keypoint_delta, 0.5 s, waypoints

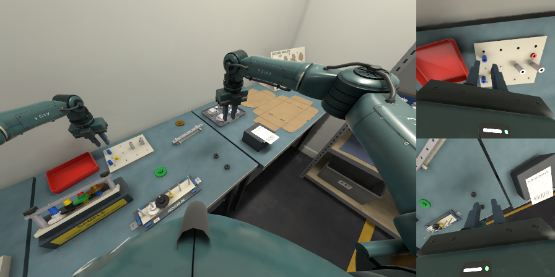R 88 341 479, 1 100 0, 93 -1 36, 26. L -480 454 438, -2 100 8, 94 -1 35, 26. Base. Camera 543, 0 70 72, 100 0 0

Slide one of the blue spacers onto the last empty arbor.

R500500500 L499553499498501500499500498 B500500500
